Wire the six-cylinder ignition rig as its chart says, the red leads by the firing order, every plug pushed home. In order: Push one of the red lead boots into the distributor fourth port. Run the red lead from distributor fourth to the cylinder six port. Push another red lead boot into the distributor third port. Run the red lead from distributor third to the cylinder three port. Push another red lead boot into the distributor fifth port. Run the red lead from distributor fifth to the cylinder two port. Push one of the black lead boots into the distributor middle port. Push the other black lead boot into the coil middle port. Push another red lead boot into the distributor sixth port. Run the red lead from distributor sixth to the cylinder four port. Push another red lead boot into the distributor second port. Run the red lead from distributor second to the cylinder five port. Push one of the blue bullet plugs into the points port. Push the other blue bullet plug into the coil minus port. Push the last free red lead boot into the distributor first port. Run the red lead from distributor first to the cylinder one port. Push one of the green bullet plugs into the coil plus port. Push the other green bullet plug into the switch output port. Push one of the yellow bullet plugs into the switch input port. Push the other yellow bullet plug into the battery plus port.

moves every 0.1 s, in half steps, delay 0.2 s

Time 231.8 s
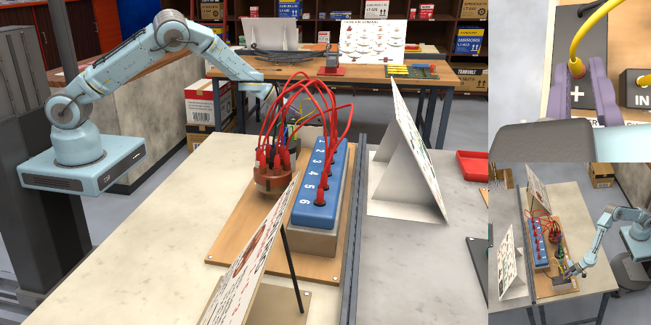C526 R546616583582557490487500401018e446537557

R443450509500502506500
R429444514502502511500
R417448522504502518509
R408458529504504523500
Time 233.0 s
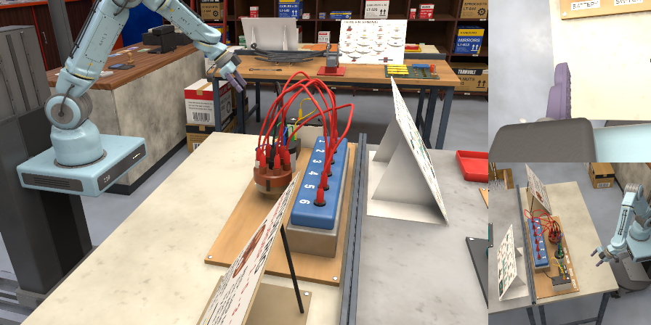C526 R495592601558581489481500402071e413506560

hold
R500500500499500502500
hold
hold
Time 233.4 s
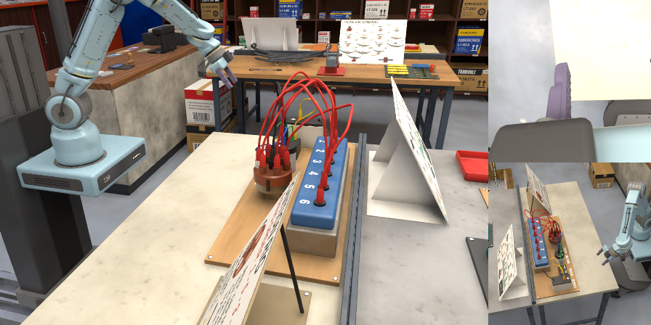C526 R491591603555583489480500402071e412506560

hold
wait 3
R502500501
hold
hold
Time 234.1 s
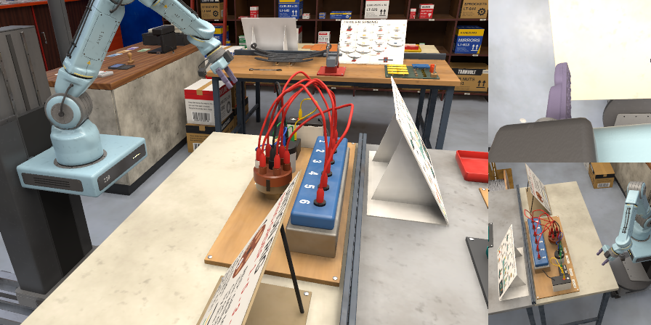C526 R491591603554583489480500402071e412506560

hold
hold
hold
hold
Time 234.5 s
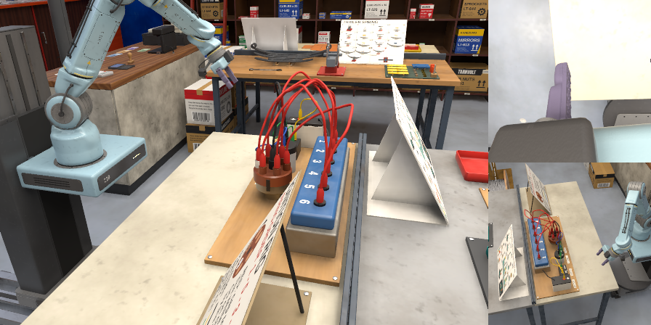C526 R491591603554583489480500402071e413506560

hold
hold
hold
